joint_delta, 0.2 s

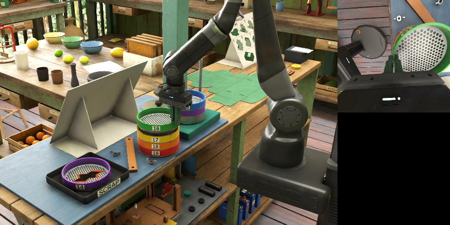R joints -24 27 108 0 46 118, 424 94 143, -1 0 -100, 100 -7 -1, 4. Torso joints 528. Camera -261 1218 796, 49 -77 -42, -84 -54 0

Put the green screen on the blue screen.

R509451533499513492496
